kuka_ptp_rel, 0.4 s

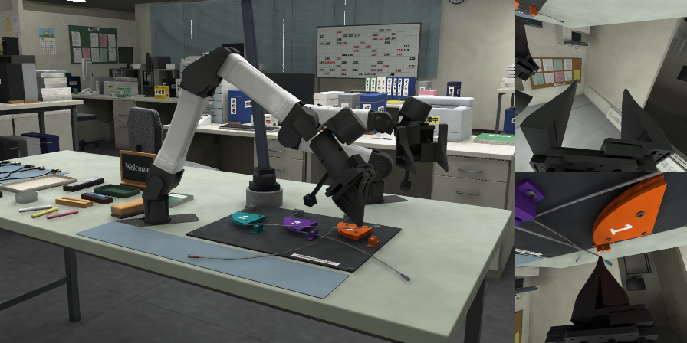R joints 57 23 102 13 110 20, 360 84 47, 63 34 -70, -49 87 -2, 0. L joints -56 -74 167 19 21 -25, 265 331 128, 96 -25 -14, 26 96 7, 75. Camera 1288 -457 378, -93 31 -21, 32 95 0

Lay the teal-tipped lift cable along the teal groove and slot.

R: PTP_REL {A1 -6.86, A2 1.88, A3 -0.12, A4 -0.77, A5 -4.93, A6 -4.42}
